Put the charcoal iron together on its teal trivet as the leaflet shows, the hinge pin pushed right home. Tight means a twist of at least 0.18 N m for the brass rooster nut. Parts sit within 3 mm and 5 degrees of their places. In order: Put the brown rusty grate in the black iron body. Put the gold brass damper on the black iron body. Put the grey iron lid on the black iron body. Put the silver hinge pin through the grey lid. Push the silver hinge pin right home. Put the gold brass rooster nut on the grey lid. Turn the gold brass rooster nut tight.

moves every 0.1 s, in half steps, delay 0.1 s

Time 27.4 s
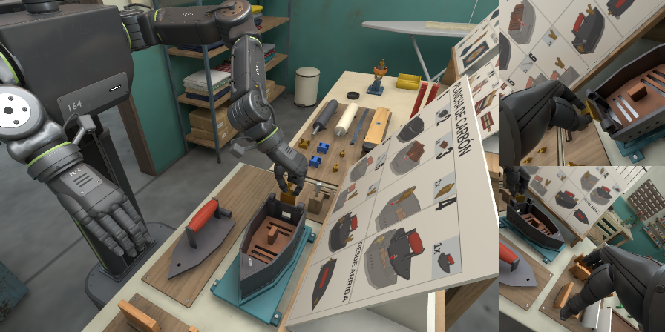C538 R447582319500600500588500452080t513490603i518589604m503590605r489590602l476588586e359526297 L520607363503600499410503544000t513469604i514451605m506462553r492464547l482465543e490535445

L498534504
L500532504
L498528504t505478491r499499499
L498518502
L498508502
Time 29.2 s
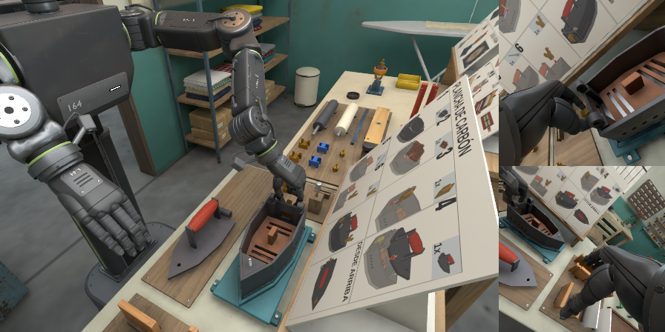C538 R447582320500600500588500452080t513491604i518588605m503588605r489589602l476587586e359526297 L520615363503600499410503544010t513476605i513445606m506463557r491465549l482466545e490540443

R544524577t500515501i500490500m500488500r500488500l501491504 L533430523500516502500t500514500i500485500m499500504r500502503l500500502
R555526594500498500500t500513500m500488500r500488500l501492503 L567440544502528504500t500517500i500483500m500501503r500501503l500500501
R561526604500496500500t500505500i500493499m500495500r500495500l500492502 L592458557502532504500i500489500m500500503r500501502l500500501
R563528606t500504500i500497500m500495500r500495500e637488534 L596472561502530504500r500500502l500500501
R559536602500496498500i500496500m500497500e631502540 L569482544500520502500r500500502l500500501
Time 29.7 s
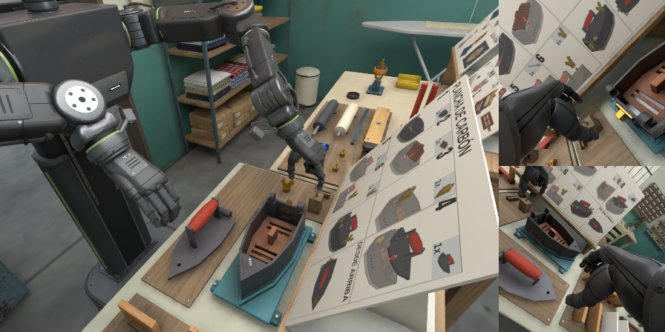C538 R458588337499600500588500453053t513507605i518572605m503573605r490573602l477573592e380521299 L531603370501600500418501558039t513496605i513425606m505464562r492467553l482467548e492533452

R555548594500496498500t500507500i500499500m500498500e623514546 L535490523l501500501
R542562575t500500499m500499500e601528541 Ll501500501
R527572549502496498500t500505500i500497500m500498500 Ll500500501
R513558526t500498500i500499500m500499500 Ll500500501
R502532510 Ll500500501
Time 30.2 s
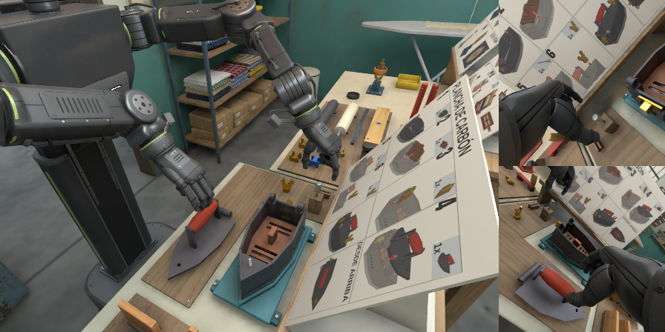C538 R469601354500600500590500455045t513512604i518569605m503569605r490570602l477571592e406525308 L538601374500600500422500563041t513497605i513425606m505463562r492467555l482467549e493534456

hold
R496500500500500500500
hold
hold
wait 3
R498498500 L496498500
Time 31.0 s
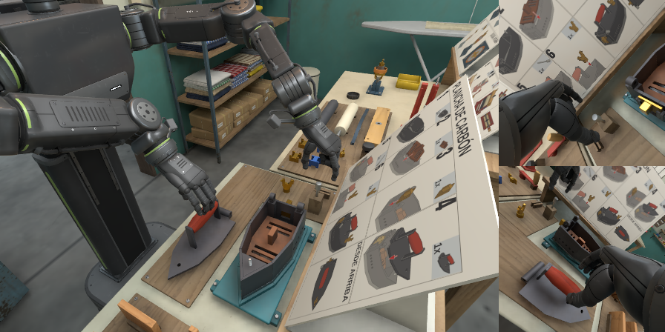C538 R469603355500600500590500456047t513509604i518570605m503569605r490570602l477571592e408527309 L538601374500600500422500563041t513497605i513425606m505463562r492467555l482467550e493534456

hold
hold
R498500500
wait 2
Li500499500
Lt500502500i501496500m500500507
Lt500507500i504492500m499495523
Lt500511499i505489499m499473538
Lt500511499i506491499m500454534
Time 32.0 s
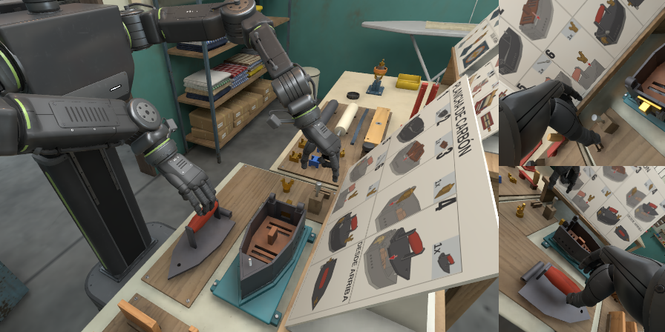C538 R469603355500600500590500456047t513509604i518570605m503569605r490570602l477571592e408528308 L538601374500600500422500563049t513502605i515418606m504462579r492467555l482467550e493534456

Li504495499m501456519
Lm501471504
hold
Lm500495499
R498504500t500503500i500497500m500497500r500496500l500497500
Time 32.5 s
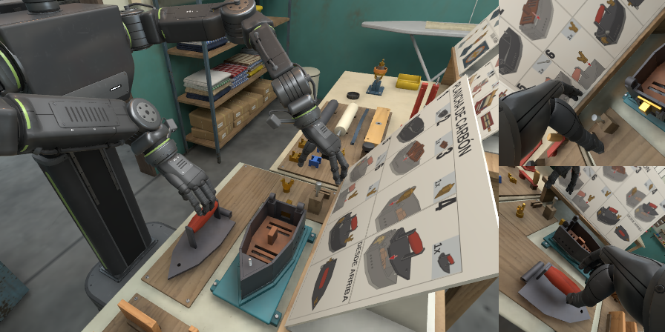C538 R469603355500600500590500456047t513509604i518570605m503569605r490570602l477571592e408528308 L538601374500600500422500563081t513510603i520411604m505412605r492467555l482467550e493534456

R500522496t500507500m500498500
R502538494500502500500t500501500i500499500m500499500r500499500l500499500
R502548496t500504500i500497500m500498500r500499500l500499500
R500548498t500499500i500499500m500499500
R498546500m500499500
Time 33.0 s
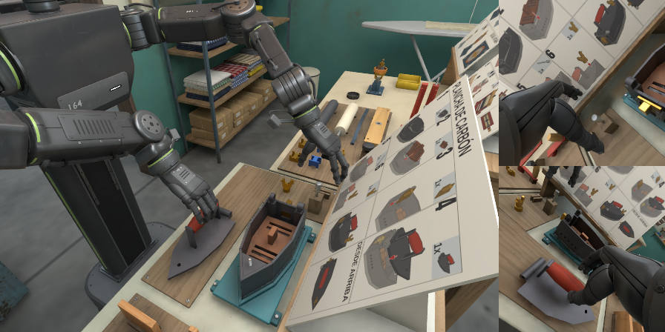C538 R469611354500600500589500455039t513514605i517566605m503566605r490567602l477568592e409533309 L538601374500600500422500563081t513510603i520411604m505411605r492467555l482467550e493534456

R498540502
R498526502
hold
hold
hold
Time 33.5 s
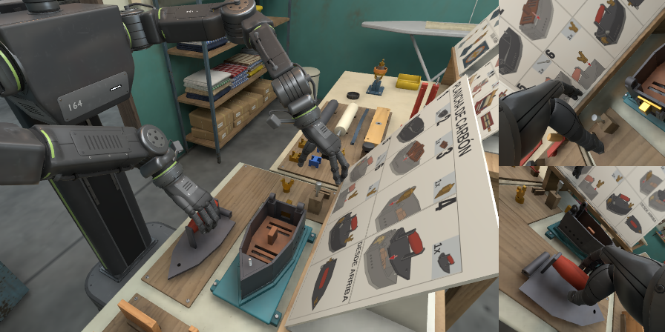C538 R469617354500600500589500455041t513513605i517566605m503566605r490567602l477568592e410536309 L538601374500600500422500563081t513510603i520411604m505411605r492467555l482467550e493534456

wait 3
R496498500498500500500t500505500i500495500m500495500r500495500l500495500
R496500500
Ri500495500m500495500r500495500l500495500
Rt500504500i500494500m500495500r500495500l500495500
Rt500504500i500494500m500495500r500495500l500495500
Rt500504500i500494500m500495500r500495500l500495500
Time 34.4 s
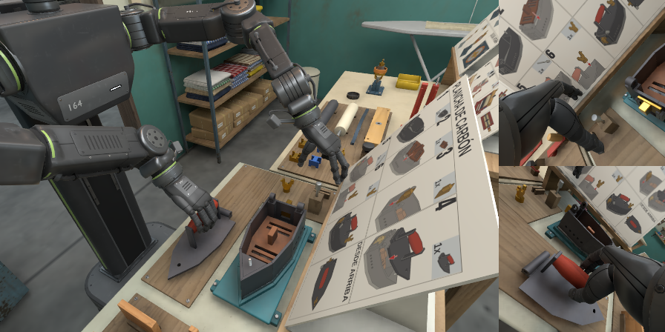C538 R469617354500600499589500455030t513518605i517560606m504560605r490560602l476562592e410536309 L538601374500600500422500563081t513510603i520411604m505411605r492467555l482467550e493534456

Rt500504500i500499500m500495500r500495500l501495500
Rt500504499i500496499m500499499r500494500l501494500
Rt501514496i500491497m500497498r500498499
Rt502523492i500487496m500495497r500496499
Rt502525491i499486496m500493498r500495498
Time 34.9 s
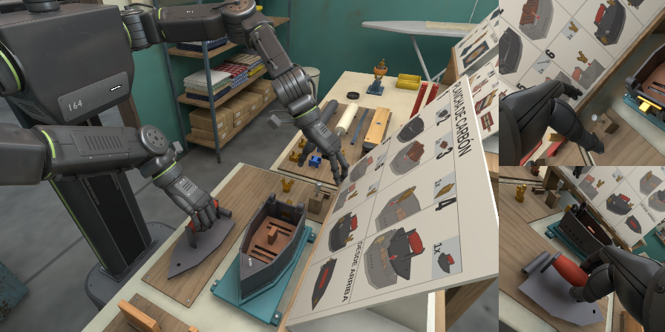C538 R469617354500600499589500455023t513521604i518556605m503557605r489555603l477553592e410537309 L538601374500600500422500563081t513510603i520411604m505411605r492467555l482467550e493534456

Ri499486496m500493498r500496499l500498500
hold
Rr501496499
hold
hold
R498494502
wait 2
R498474502 Lt500491501i500503501m500504500
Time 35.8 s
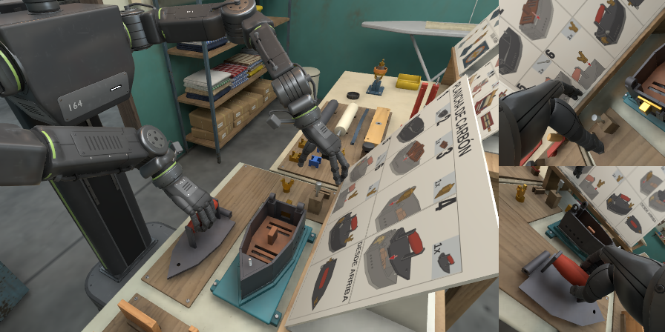C538 R469617354500600499589500455021t513522604i517556605m503556605r490555602l477552592e410537309 L538601374500600500422500563081t513510603i520411604m505411605r492467555l482467550e493534456

R500450500 L496498502t500486501i500509501m500509500
R510422498 Lt500484501i500512501m500512500
R520402495500500498500 Lt500486500i500511499m500512500
R536398491 Lt500486500i500510499m500512500
R550404485500500496500e498444512 Lt500487500i500511500m500512500
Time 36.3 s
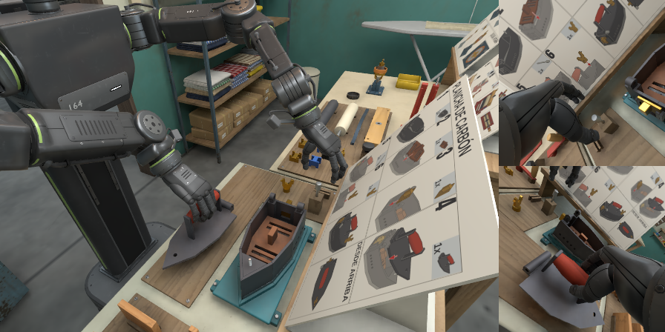C538 R471604353500600499589499455021t514522604i517556606m503556605r490554602l477551592e408528309 L538601374500600500422500563054t513492604i520425605m505425605r492467555l482467550e493534456

R565418480500502496500t500524491i500485495r500496499 Lt500494500i500513500m500512500
R575428478500502494500 Lt500496500i500510500m500510500
R583440476 Li500505500m500505500
R587452473500502494500 Lt500499500i500501500m501500500
R591464471498502494500 Lt500492499i500504500m500503499r500499499l500500499
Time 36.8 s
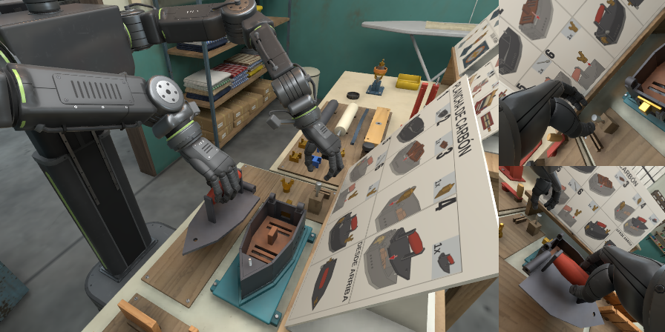C538 R488589348502600500589498454021t514522604i518556606m503556605r489554602l477551592e411521312 L538601374500600500422500563030t513482604i520439605m505439605r492467555l482467550e493534456

R589476471498502494500t499524491 Lt499500500i500501500m500501500r500500501l501500500
R579492474500502494500 Lt500492498i499505499m500505499r500500499l500500499
R563504480500502492500 Lt500503500i500499500m500500501r500500501l500500501
R538508489
Lt500504501
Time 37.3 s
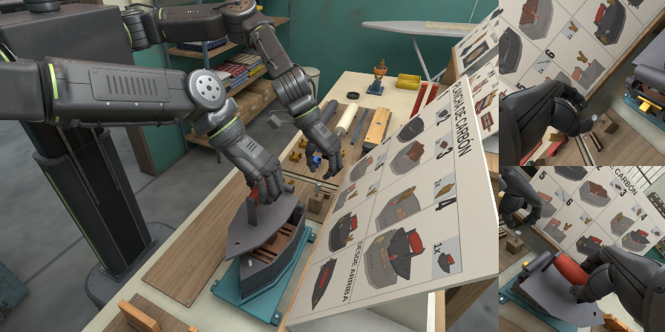C538 R505587343505600500588495453021t514522604i518556606m503556605r489554602l477552592e418523317 L538602374500600500422500563022t513477603i519443605m505442605r492466555l482467549e493534456

Lt500502501m500499500
hold
hold
Rt498524491r501495498l501499499
hold
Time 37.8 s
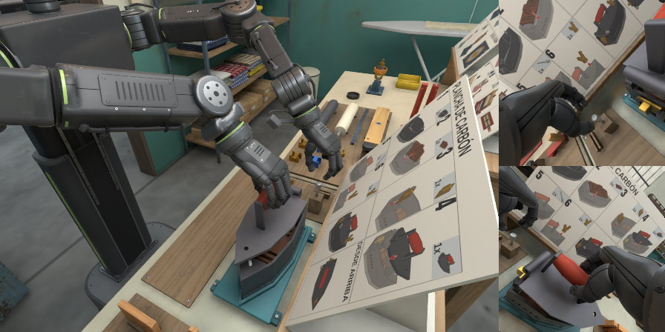C538 R507588342507600499588493453021t513522604i518556606m503556605r489554602l477552592e419524318 L538601374500600500422500563028t513481605i520441605m505440605r492466556l482467550e493534456

hold
R496494500
Rr500496499l501500500
hold
hold
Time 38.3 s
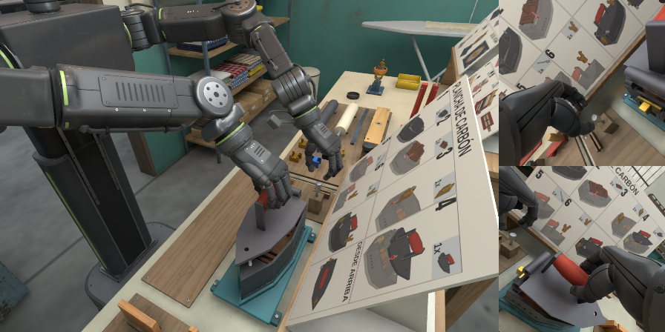C538 R507589342507600499588493453021t513522604i518556606m503556605r490554602l478552591e419525318 L538601374500600500422500563028t513481605i520441605m505440605r492466556l482467550e493534456

R496498502500498498500
R494504500500494496500m501494498l499500500
R494508500502494494500
R494508500502494494500
R496502500
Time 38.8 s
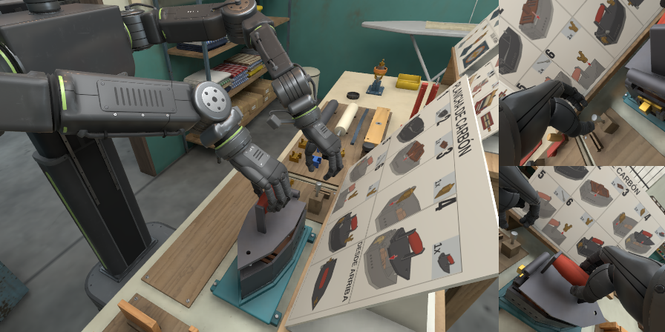C538 R507590341509600499589492455021t512522604i518556606m504556605r489555603l477553592e418526317 L538601374500600500422500563028t513481605i520441605m505440605r492466556l482467550e493534456

hold
hold
hold
R496494502500502500500
R496496500500504498500
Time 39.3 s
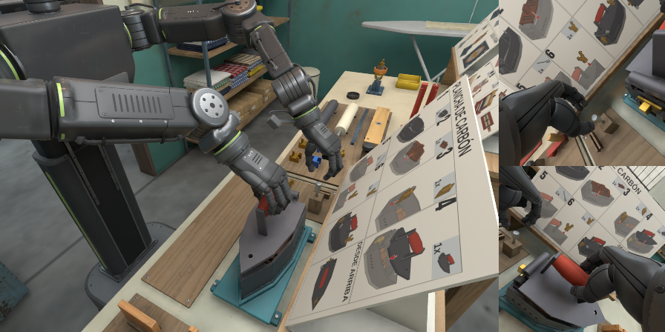C538 R507591341510599500589491456021t512522604i518556606m504556605r489555603l477553592e417527316 L538601374500600500422500563028t513481605i520441605m505440605r492466556l482467550e493534456

R496498500
R496498502t500523492r501495498l500498500
R494498502498498500500
R494496504
R494498502500498502500
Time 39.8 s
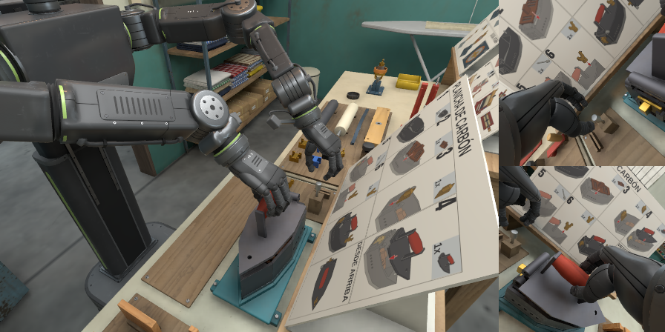C538 R507593341511599499589490455021t512522604i518555606m504556605r490555602l477552592e418527316 L538601374500600500422500563028t513481605i520441605m505440605r492466556l482467550e493534456

R498498502500498502500
R500502502500500504500
R502504502500500506500
R502508500500502508500t501524491m500495498l501498500
R502510500500500508500
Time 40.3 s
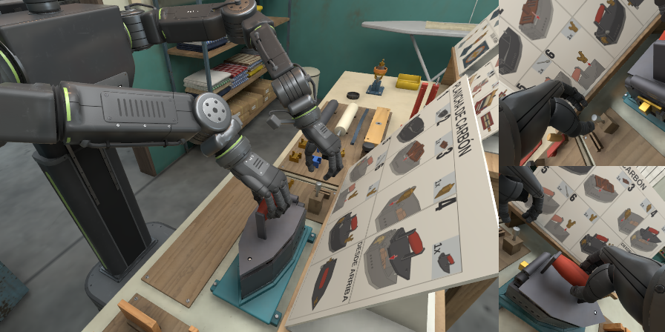C538 R507595341507600500589493456021t512522604i518555606m504556605r490554602l477552592e419528317 L538601374500600500422500563028t513481605i520441605m505440605r492466556l482467550e493534456

R500510500
R500506502502500504500
R498502502
hold
hold
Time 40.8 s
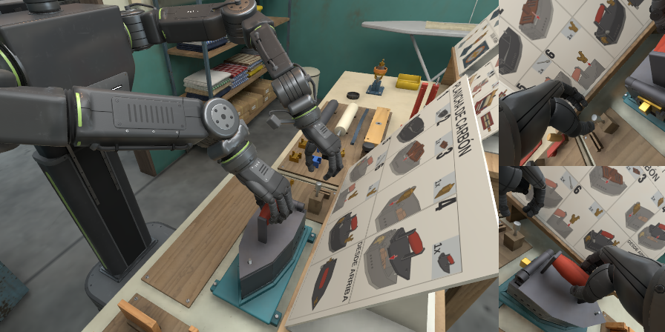C538 R508597341503600501589497455021t513522604i518555605m504555605r490554602l477552592e420529318 L538601374500600500422500563028t513481605i520441605m505440605r492466556l482467550e493534456

R496502502t500518495i499490497m500496499r500497499l500499499
R496500502t500506499i500496499m500499500r500499500l500499500
Rt500499500i500501500m500501500r500501500l500501500
Rt500499500i500501500m500501500r500501500l500501500
Rt500498500i500502500m500502500r500502500l500502500
Rt500498500i500502500m500503500r500502500l500503500
Rt500495500i500506500m500505500r500506500l500505500
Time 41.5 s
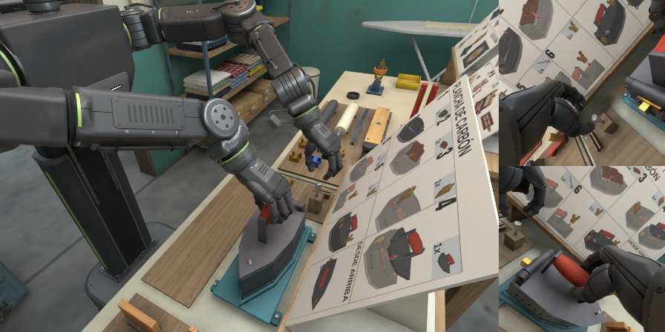C538 R508597341503600501590497455026t513520604i518558606m504558606r489557602l477555592e420530318 L538601374500600500422500563028t513481605i520441605m505440605r492466556l482467550e493534456

R498496500t500493500i500507500m500507500r500508500l500511500 Lt500498500i500501500m500502500
R498472500t500495500r500507500l500511500 Lt500495499m500502499
R498442500 Lt500498500m500501500
R484424496e484454494 Li500501500m500501500
R464426489500502502500
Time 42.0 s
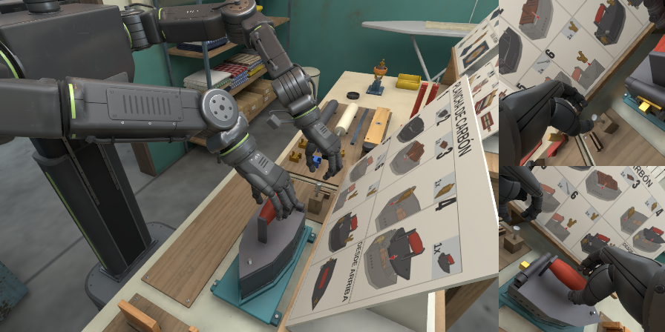C538 R508592341504600501589497455039t513514604i518565606m504565606r489565602l477567592e420527318 L538601374500600500422500563024t513478604i520442605m505442605r492466556l482467550e493534456

R429444474
R399464463500502504500
R377482454498502504500
R369492452
R367498452500502504500
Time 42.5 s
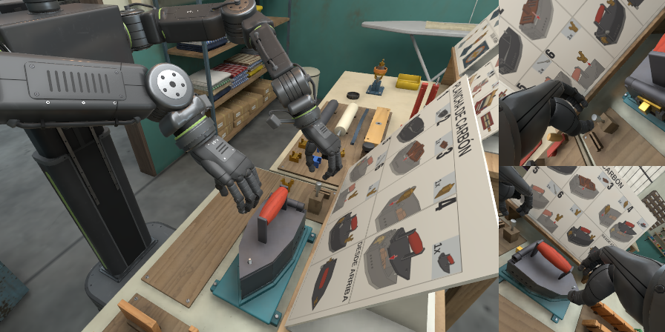C538 R489582334503600500589498454039t513513604i518565606m504565606r489565602l477567592e406519309 L538601374500600500422500563024t513479605i520442605m505442605r492466556l482467550e493534456

R367502454500504504500 L498500502
R367504452 L500516502
R367504452500502504500 L502536502e500520484
R375500456500502504500e365526478 L502550500e497526480
R385498461 L502550502
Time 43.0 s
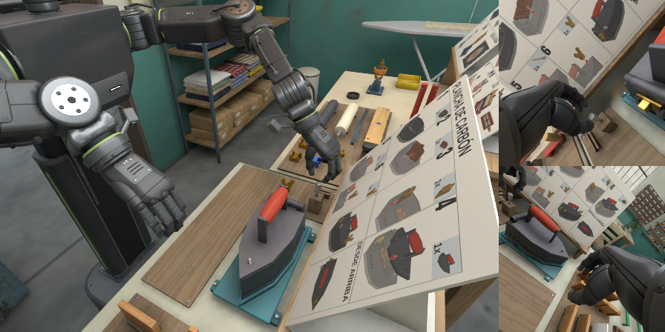C538 R460582323502600500588498453039t513513604i518565606m504565606r489565602l477567592e377522298 L538605374500600500422500563024t513479605i520442605m505443605r492466556l482467550e493535455

R421498474 L500536502500500500500
R458500489
R486500498500500504500
hold
hold
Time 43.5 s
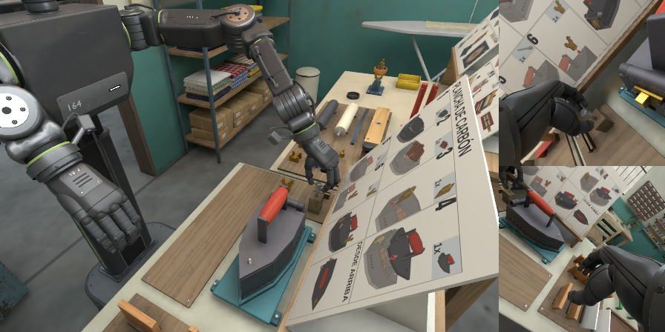C538 R447582319500600500588500452039t513513604i518565606m504565606r489565602l477567592e359527297 L539611374500600500422500563024t513479605i520442605m505443605r492466556l482467550e492539453

hold
hold
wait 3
Lt500495500i500504500m500504500
L498498504500498500500m500505500
Lt500495500i500505500m500505500
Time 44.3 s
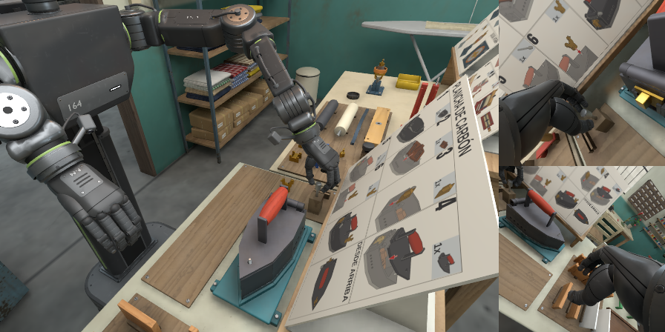C538 R447582319499600500588500452039t513513604i518565606m504565606r489565602l477567592e359526297 L539611374500600500422500563020t513477605i520444605m505444605r492466556l482467550e492539453

L500500502t500495500i500505500m500505500
L500500502t500495500i500505500m500505500
Lt500495500i500505500m500505500
Lt500500499i500501500m500505500
Lt500498500i500502500m500501500
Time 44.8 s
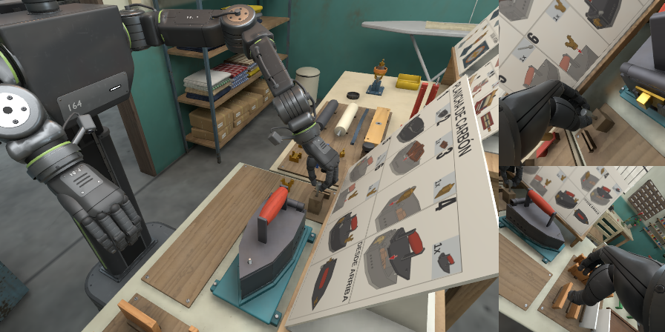C538 R447582319500600500588500452039t513513604i518565606m504565606r489565602l477567592e359526297 L539611374500600500422500562008t513472605i520450606m505452606r492466556l482467550e492539453

Lt501492498i499504499m500502499r500500499l501500499
Lt501485496i499506498m500503498r500500497l501500498
Lt501487496
Lt501487496i499508498m500505498l501500498
Li498508497m500506497r500500498l500500498
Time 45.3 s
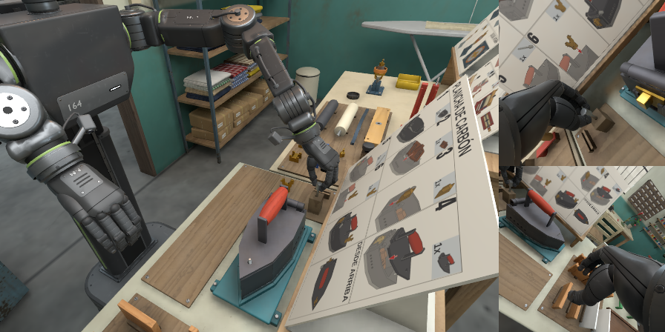C538 R447582319499600500588500452039t513513604i518565606m504565606r489565602l477567592e359526297 L539611374500600500422500562006t512470605i521450606m505452605r492466553l482467548e492539453

Lr500500498
Lr500500498l500500498
hold
Lt502488496m499505498r500500498l500499498
L498494502
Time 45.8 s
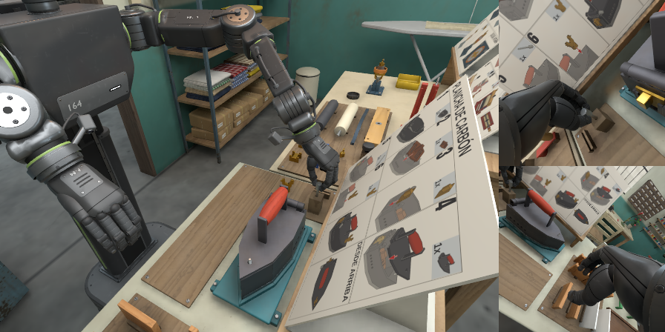C538 R447582319499600500588500452039t513513604i518565606m504565606r489565602l477567592e359526297 L539611374500600500422500562006t512470605i520450606m505453605r492467550l482467545e492539453

L498476502
L498454502r500499498l500499498
L498436502
L496430502502502498500
L488430502512516488500e496454506
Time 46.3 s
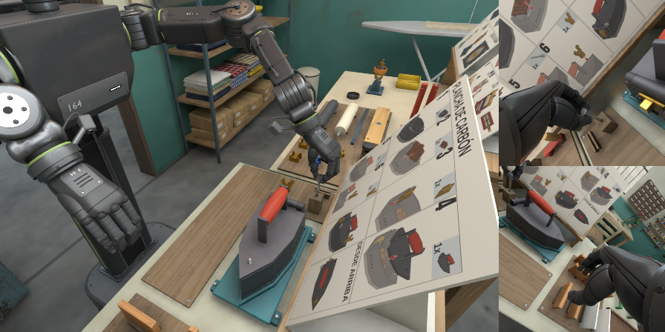C538 R447582319499600500588500452039t513513604i518565606m504565606r489565602l477567592e359526297 L539604374500600500422500562006t513470605i520450606m505453605r492466548l482465543e493536455

L478436501521532475500m500504498r500499499e496450496
L466450501531546467500e494452496
L456464499537550463500t502486495i498509497m500505498e492456490
L448476501539552461500t502485494i498510496m500505497r499499500e490456490
L444484502539552459500t502484494m500506497
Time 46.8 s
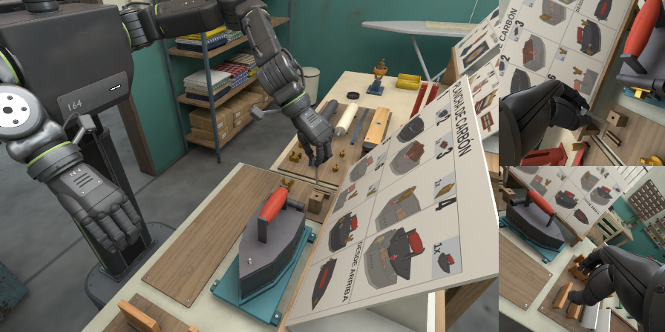C538 R447582319499600500588500452039t513513604i518565606m504565606r489565602l477567592e359526297 L532591374527594518446500584005t513469605i520450606m505454605r492465547l482465543e491523455

L440490504537554461500
L438494504537554461500
L436500504539552461500m500505498e494484488
L436502504539552461500e496492486
L436506504539552461500
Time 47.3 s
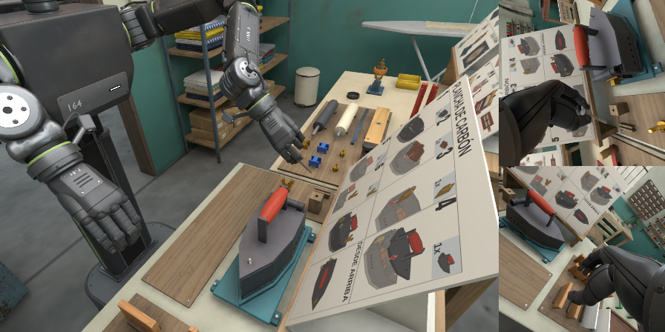C538 R447582319499600500588500452039t513513604i518565606m504565606r489565602l477567592e359526297 L521590375561576524478486597005t513469605i520450605m505454605r491464547l482465543e489518454

L436508506537552461500e498500486
L434512508537552459500e500506486
L434514508537552459500e502516486
L436518508537552461500e502518484
L438520508539552461500t501487495i498510497m500504498e497510474
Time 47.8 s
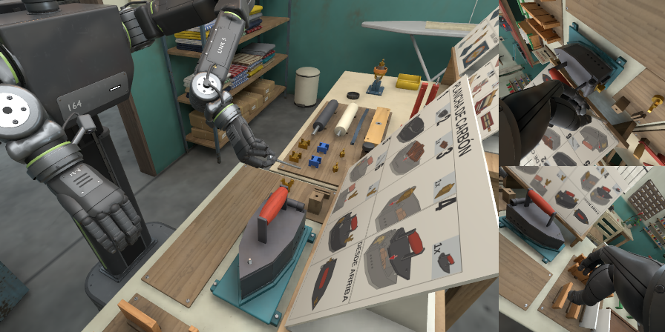C538 R447582319499600500588500452039t513513604i518565606m504565606r489565602l477567592e359526297 L508591375588546511509460591005t513469605i520450605m505454605r491464547l482465543e489518451

L438522508539552461500t501489496i499509497m500503498e493500466
L438524508537552459500e487492454
L440528508537552459500e489498456
L442532508537552459500m500503499e497520468
L446538508539552461500e505544482
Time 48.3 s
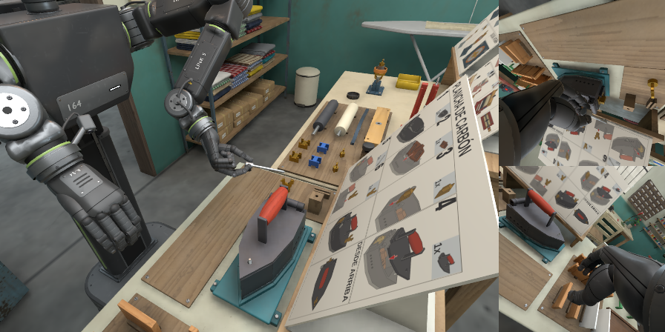C538 R447582319500600500588500452039t513513604i518565606m504565606r489565602l477567592e359526297 L495596375597517482525431568005t512469604i521450606m505454605r491464547l482465543e487519443

L452546505537550463500e508556486
L464556501529540469500e510572492
L474560497519528479500e510582500
L486546498510516490500e508562506
Lt502487496i497510497m500505498
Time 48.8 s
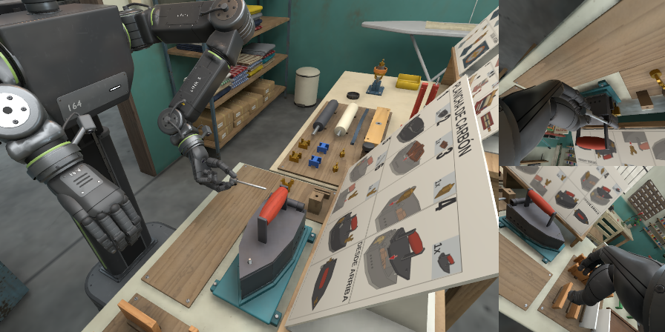C538 R447582319500600500588500452039t513513604i518565606m504565606r489565602l477567592e359526297 L486607374589502454523412541005t512469604i521450606m505453605r491464547l482465543e489532440

Lt502486496
Lt502486495
L498498502i497511496
L500498502t502489496i498509496m500503498
L504498500500502500500e502500506
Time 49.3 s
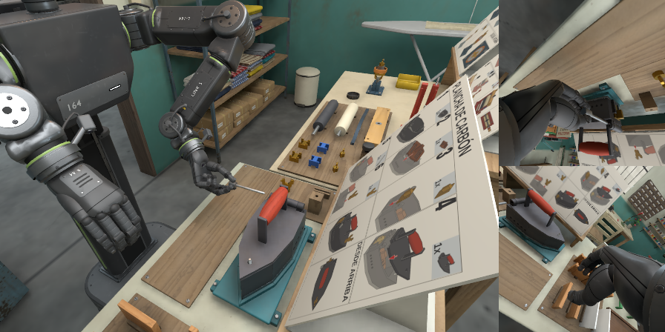C538 R447582319500600500588500452039t513513604i518565606m504565606r489565602l477567592e359526297 L485609374588501452523411540005t512469605i520450606m505454605r491464547l482465543e489536441

L508496500e507506518
L512496500500504502500i498509497m500503499e507508524
L512496500500504502500e509508528
L512496498e507508522
L512496496500504500500e505510518
